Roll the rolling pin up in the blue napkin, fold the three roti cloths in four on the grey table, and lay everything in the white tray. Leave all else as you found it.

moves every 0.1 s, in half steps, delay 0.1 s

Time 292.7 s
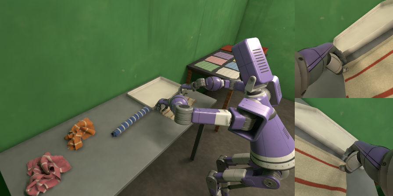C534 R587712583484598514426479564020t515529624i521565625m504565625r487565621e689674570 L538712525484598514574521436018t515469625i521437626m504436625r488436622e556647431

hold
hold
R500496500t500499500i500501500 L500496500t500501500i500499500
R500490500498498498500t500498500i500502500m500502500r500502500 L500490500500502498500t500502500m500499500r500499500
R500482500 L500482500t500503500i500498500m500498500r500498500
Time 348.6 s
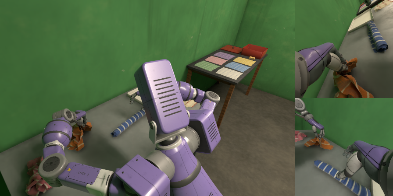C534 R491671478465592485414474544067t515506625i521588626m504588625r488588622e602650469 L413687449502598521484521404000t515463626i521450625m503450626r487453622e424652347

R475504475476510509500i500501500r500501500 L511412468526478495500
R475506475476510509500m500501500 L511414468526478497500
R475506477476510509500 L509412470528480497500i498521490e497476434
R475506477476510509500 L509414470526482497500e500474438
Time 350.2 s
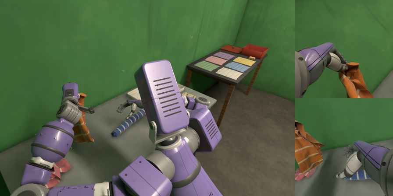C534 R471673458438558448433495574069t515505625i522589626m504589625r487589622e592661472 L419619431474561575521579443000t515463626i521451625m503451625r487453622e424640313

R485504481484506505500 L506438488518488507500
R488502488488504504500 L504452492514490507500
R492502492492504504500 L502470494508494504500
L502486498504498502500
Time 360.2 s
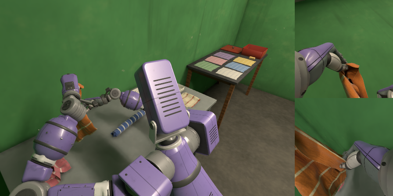C534 R416661441464535413408500539000t515537626i521551626m504551626r488551622e527670465 L420606428465550579521587454000t515463626i521451625m503451625r487453622e423638315

Rt503529488i498483493m501493495
Rt504538481i497478490m501490494
hold
Rt505537481
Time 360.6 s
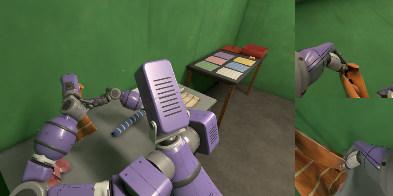C534 R416661441464535413408500539000t515538626i521551626m504550625r488547622e527670465 L420606428465550579521587454000t515463626i521451625m503451625r487453622e423638315

hold
Ri497479490
hold
hold
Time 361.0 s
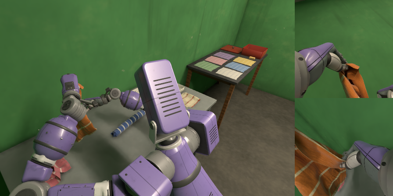C534 R416661441464535413408500539000t515539626i521550625m504549625r488547622e527670465 L419606428465550579521587454000t515463626i521451625m503451625r487453622e423638315

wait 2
R504498504504500502500 L498500498
R510498508508502502500
R521494515516506503500 L496500496498498500500
R529490519524508505500 L494502494
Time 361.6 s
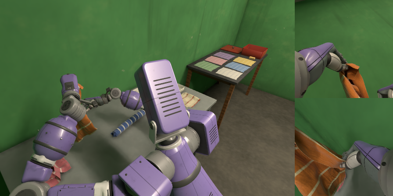C534 R417661442463536415408498539000t515539626i521550625m504549625r488547622e527670465 L419606428465550579521587454000t515463626i521451625m503451625r487453622e423638315

R535484523530508507500 L492502492498500500500
R535484525530508507500 L490502492498500500500
R537480525532510507500 L490504490496500498500
R537478523534510507500 L490506490
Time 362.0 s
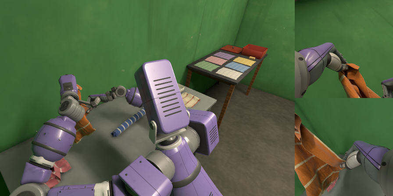C534 R423659447456550425411486543000t515539626i521550625m504549625r488547622e536667470 L418606427464551578521586453000t515463626i521451625m503451625r487453622e424638313

R535474521534510507500 L492506490496500498500
R533474521532510507500 L490506492
R531474519532510507500e539472516 L490506492496498500500
R529472517532510507500e534472513 L490508492496498500500
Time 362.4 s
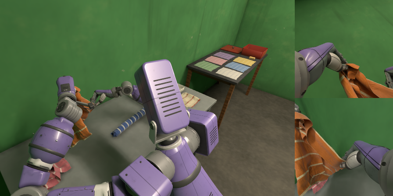C534 R430654452448563442415471545000t515539626i521550625m504549625r488547622e544663474 L416607425465554577523584451000t515462626i521451625m503451625r487453622e424638311

R527470515532510507500 L492506490496500500500
R526470513534510507500 L490508490496500498500
R524466511534508507500 L490510490496500498500
R526462511534510507500 L490514490496500498500
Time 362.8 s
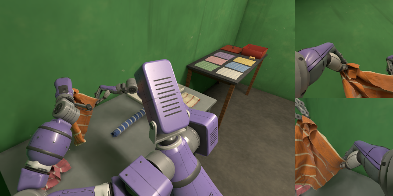C534 R435649456440571462421456542000t515539626i521550626m504549625r488547622e550658477 L414609423465556575523583449000t515462626i521451625m503451625r487453622e425638309

R524458511532510507500 L492516492496500498500
R524456511532510507500 L492516492494500498500
R522450509532510507500 L492520492494500498500
R522448507534510507500 L490522490494500498500e503500482
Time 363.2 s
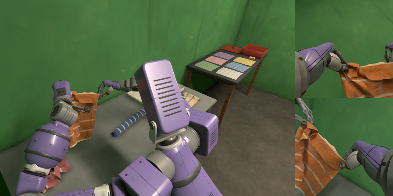C534 R440640460434574483426443536000t515539625i521550626m504549625r488547622e554654478 L413613421466559573525581446000t515462626i521451625m503451625r487453622e425639306

R520444507534510507500 L490524490e505500482
R518444507532510507500 L492524490496500498500
R516444505530508505500 L492524492494500498500
R514448503528508505500t504536482 L492522492494500498500
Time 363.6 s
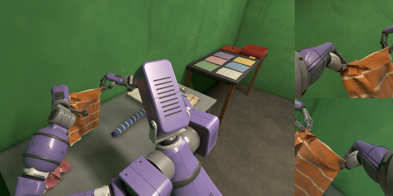C534 R444629462430571505432431526000t515539625i521550626m504549625r488547622e555649478 L411617419467562572526579444000t515462625i521451625m503451625r487453622e426639303

R510460502522506505500 L492518494
R506474502514504503500 L494514494496498500500
R504488504 Lm502510495
hold
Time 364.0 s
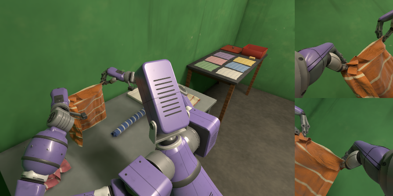C534 R445621462428567519435426518000t515539625i521551626m504549625r488547622e554645478 L410621418468564570527577442000t515462625i521451625m503451625r487453622e427640302

L496500498
hold
hold
hold
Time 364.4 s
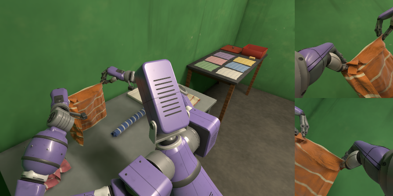C534 R446620463429567520435426518000t515539625i521551626m504549625r488547622e554645478 L410621418468564570527576441000t516462625i522450625m507450627r487453622e427640301

hold
hold
hold
hold
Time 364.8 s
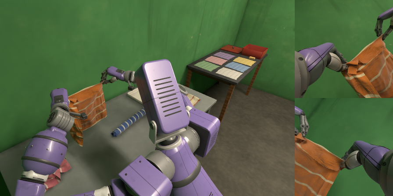C534 R446620463429567520435426518000t515539625i521551626m504549625r488547622e554645478 L410621418468564569527576441000t516462625i522450625m507450627r487453622e427640301

hold
R498496498500500502500 L496502498500500498500
R494492494 L496506496500498496500
R489484486500498504500e486488497 L494512492500498492500
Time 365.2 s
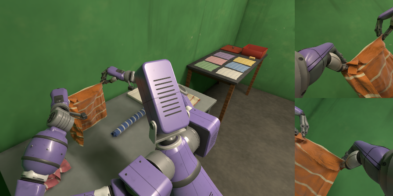C534 R446620463428567520435426518000t515539625i521551626m504549625r488547622e554645478 L410621418468564570527576441000t516462625i522450625m507450627r487453622e427640301

R481476479500498506500 L494516488500498488500
R477470473502496510500 L492518488501500486500
R473468469502496510500 L492520488501500484500
R473466469502496510500 L492522488501498482500
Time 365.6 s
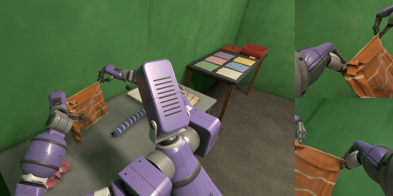C534 R442615459425564520439423516000t515539625i521550626m504549625r488547622e549643477 L409624416473566570533575442000t516462625i522450625m507450627r487453622e428641299

R473466467502498510500 L494522488501498482500
R475466467502498510500 L494522488501500484500
R473466469504498508500 L492520488501500484500
R473466471504498508500 L492520488501498482500
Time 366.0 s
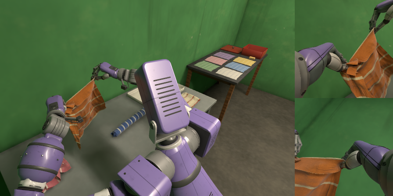C534 R437608452421558519444418514000t515539625i521550626m504549625r488547622e541641475 L408629413480569570542570443000t516462625i522450625m507450627r487453622e429642296

R473466469502498510500 L492522488501498482500
R477468471502498510500e468486487 L494522488501500484500
R479472473502498508500e474488489 L494518490501500486500
R485480483502498506500e482490491 L496512492500500490500
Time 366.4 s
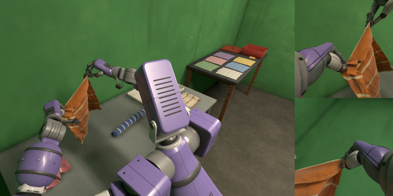C534 R431601446417553519449415512000t515539625i521550626m504549625r488547622e534639472 L407633411488570571551565444000t517462625i522450625m507450627r487453622e430643293

R492486490 L496510494498500494500
R498492496
R500496500500500502500
hold
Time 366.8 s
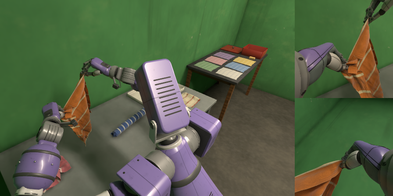C534 R429598443416550519451414511000t515539625i521550626m504549625r488547622e531637471 L407635410492570571554563444000t517462625i522450625m507450627r487453622e431643292

L500502500500498500500
hold
hold
hold
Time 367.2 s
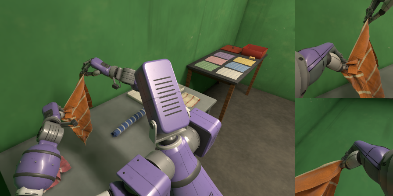C534 R428598443415550519451413511000t515539625i521550626m504549625r488547622e531637471 L407635410492570571554563444000t517462625i522450625m507450627r487453622e431643292

L500500500500500500500
hold
hold
hold
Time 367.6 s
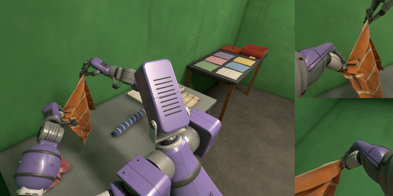C534 R428598443415550519452413511000t515539625i521550626m504549625r488547622e531637471 L407634410492570571555563445000t517462625i522450625m507450627r487453622e431643292

R502498500 Lt503464482i497520490
Lt501476489i498510496m497504496r499493501
Lt499500497i499491500m498489499r499484501
Lt498518500i500478500m498481500r500476500
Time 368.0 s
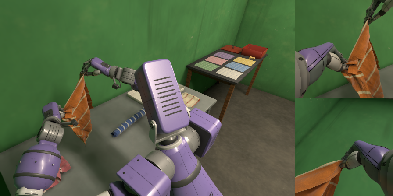C534 R429598443415550519452413511000t515539625i521550626m504549625r488547622e531637471 L407634410492570571555563445000t517462625i522450626m507449627r487452622e431643292

Lt500522500i500478500m499477500r500482500
Li500482499m499484499r501492499
Lt500507499i500493499m499493499r501494499
Lt500501500
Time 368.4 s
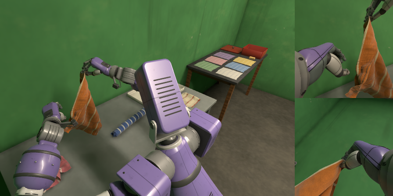C534 R429598443415550519452413511000t515539625i521550626m504549625r488547622e531637471 L407635410492570571555563445038t515480625i521427626m504427626r487429622e431644292

hold
hold
hold
hold
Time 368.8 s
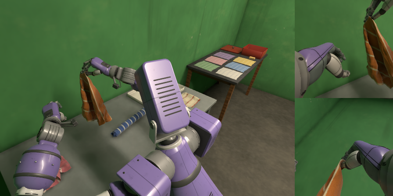C534 R429598443415550519452413511000t515539625i521550626m504549625r488547622e531637471 L407635410492570571555563444041t515481625i521425625m504425625r488425621e431643292

hold
L498506494500500496500r500499500
L494514488498500492500t500503500i500498501m500498500r500497500
L491524476499500484500
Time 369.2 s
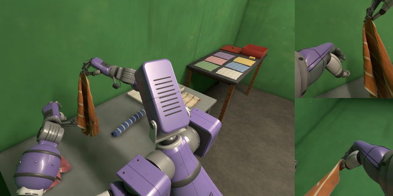C534 R429598443415550519452413511000t515539625i521550626m504549625r488547622e531637471 L407635409492570571555562445041t515481625i521425625m504425625r488425621e431644291

L489530468501498476500i500498500m500498500
L490538462501498470500t500503500i500497500m500497500r500497500
L492544462501498466500t500501500i500498500m500498500r500498500
L493548464501498466500t500503500i500496500m500496500r500496500
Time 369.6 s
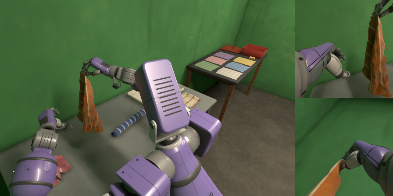C534 R429598443415550519452413511000t515539625i521550626m504549625r488547622e531637471 L405641404503570571564553445047t515484625i521423625m504423625r488422621e434644286

L495552468501498466500i500498500m500498500r500498500
L499554472499498466500t500504500i500497500m500497500r500497500
L503554478499498466500t500502500
L507560484501498466500t500503500i500498500m500498500r500498500
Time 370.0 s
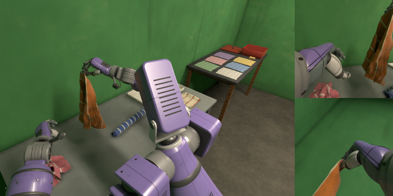C534 R429598443415550519452413511000t515539625i521550626m504549625r488547622e531637471 L405651397518567572576537447053t515487625i521419626m504419625r488419621e439645280

L509562486501498466500i500498500m500498500r500498500
L508564488501498466500
L508566488501498466500t500501500i500498500m500498500r500498500
L506566490501498470500t500501500r500499500
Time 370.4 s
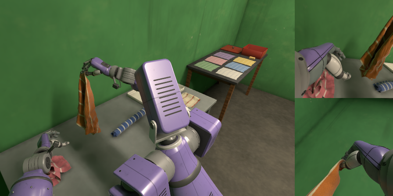C534 R429598443415550519452413511000t515539625i521550626m504549625r488547622e531637471 L407663394533560573584518448058t515490625i521417626m504417625r488416621e441646277

L506558492501498474500
L504544494501500480500
L502528496500500488500
L502514498500500494500
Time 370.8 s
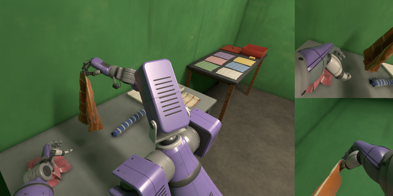C534 R429598443415550519452413511000t515539625i521550626m504549625r488547622e531637471 L409675392543552574586502449060t515490625i521416626m504416625r488415621e442647276

hold
hold
L500500500
hold
